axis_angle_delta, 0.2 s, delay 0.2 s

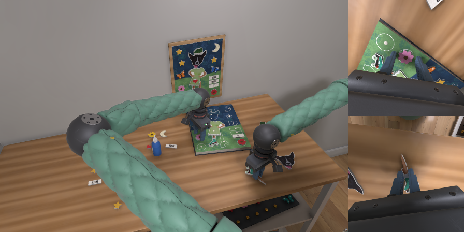R 509 -24 24, 0 0 -100, -27 96 0, 13. L 788 113 40, 0 0 -100, 98 19 1, 46. Base. Camera 5 417 835, 76 -19 -63, -29 -96 -7

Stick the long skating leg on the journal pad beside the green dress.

right position: 2.9 0.5 3.0; rotation: 0.00 0.00 -1.00 34.2; gripper: 0.9
left position: -3.5 6.7 1.9; rotation: 0.04 0.10 0.99 0.5
base: 0.0 0.0 0.0
